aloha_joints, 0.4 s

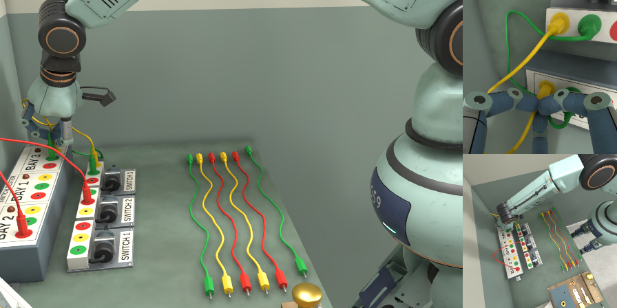R joints 11 49 70 -26 38 -55, 650 -209 89, 23 -35 -91, 48 85 -21, 2, tips 0 -10 132, 6 3 129, -9 5 132. Torso joints 273. Base. Camera 455 749 483, -14 -90 -42, -99 15 0
[0.195, 0.848, 1.229, -0.462, 0.671, -0.957, 0.01, 0.000, -0.010, 0.132, 0.006, 0.003, 0.129, -0.009, 0.005, 0.132, 0.273, 0.000, 0.000, 0.000]

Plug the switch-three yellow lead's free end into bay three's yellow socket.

[0.197, 0.864, 1.224, -0.463, 0.667, -0.956, 0.00, 0.000, 0.000, 0.126, -0.005, -0.003, 0.122, 0.005, -0.003, 0.122, 0.272, 0.000, 0.000, 0.000]
